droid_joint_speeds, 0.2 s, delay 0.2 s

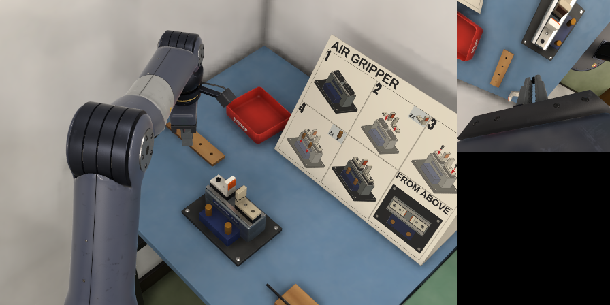R joints -22 40 66 -1 75 -102, 547 195 976, 0 -1 -100, -83 -56 1, 9. Torso joints 462. Base. Camera -84 -328 1915, 53 35 -77, 56 -83 1

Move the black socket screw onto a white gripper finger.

[-0.32, 0.48, -0.51, 0.00, 0.02, 1.32, 1.00, 0.000, 0.000, 0.000, 0.00]
